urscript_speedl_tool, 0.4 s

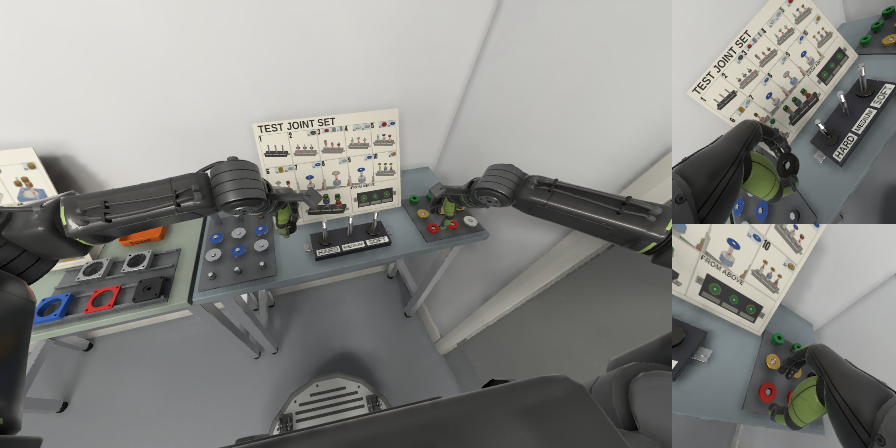R 291 460 435, 1 100 0, 1 0 100, 44, tips 15 17 124, 23 76 125, 6 76 125, -10 40 66, -22 39 60. L -113 399 353, 0 100 0, -10 -1 -99, 33, tips 15 -23 124, 24 -70 125, 6 -71 125, -10 -41 57, -22 -42 51. Base. Head -10 48. Camera 1331, 0 75 67, 100 0 0

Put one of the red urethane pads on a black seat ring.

speedl(in_tool([0.001, 0.000, 0.007, 0.00, 0.00, 0.00]), a=5) # right
rq_move(138) # right
set_thumb([0.000, 0.000, 0.000]) # right
set_index([0.000, 0.000, 0.000]) # right
set_middle([0.000, 0.000, 0.000]) # right
set_ring([0.000, 0.000, 0.000]) # right
set_little([0.000, 0.000, 0.000]) # right
speedl(in_tool([0.208, -0.101, -0.022, 0.01, 0.00, 0.51]), a=5) # left
rq_move(208) # left
set_thumb([0.000, 0.000, 0.000]) # left
set_index([0.000, 0.000, 0.000]) # left
set_middle([0.000, 0.000, 0.000]) # left
set_ring([0.000, -0.003, -0.003]) # left
set_little([0.000, 0.000, 0.000]) # left
set_base([0.000, 0.000, 0.000])
set_head([0.00, 0.00])
